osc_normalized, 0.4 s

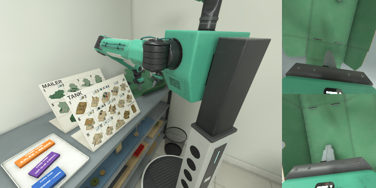R 648 -121 17, -3 36 -93, 97 25 6, 0. L 597 64 43, 5 -20 -98, -97 -26 0, 0. Base. Camera -410 548 547, 80 -40 -45, -43 -90 3

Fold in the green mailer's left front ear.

[0.000, 0.000, 0.000, 0.000, 0.000, 0.000, 1.00, -0.591, 0.207, 0.006, 0.263, -0.039, 0.005, 1.00, 0.000, 0.000, 0.000]
